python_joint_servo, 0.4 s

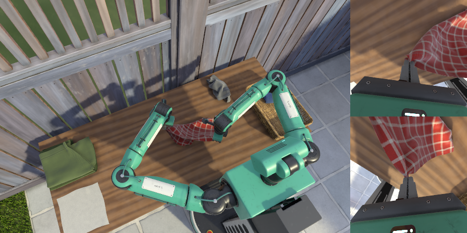R joints 95 16 -92 123 94 -86 58, 375 22 1001, -1 1 -100, 74 -67 -2, 1. L joints 96 53 -92 108 94 -92 19, 556 267 1024, -1 1 -100, -59 -81 0, 2. Torso joints 639. Base. Camera 34 459 2326, 39 -19 -90, -43 -90 1
right.servo_j([1.657, 0.280, -1.612, 2.140, 1.639, -1.500, 1.017])
right.gripper.move(0.001)
left.servo_j([1.667, 0.923, -1.599, 1.890, 1.638, -1.607, 0.335])
left.gripper.move(0.002)
torso.move(0.639)
base.move(0.000, 0.000, 0.000)

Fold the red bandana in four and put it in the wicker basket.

right.servo_j([1.734, 0.266, -1.518, 2.128, 1.765, -1.558, 1.009])
right.gripper.move(0.002)
left.servo_j([1.741, 0.921, -1.543, 1.877, 1.718, -1.707, 0.312])
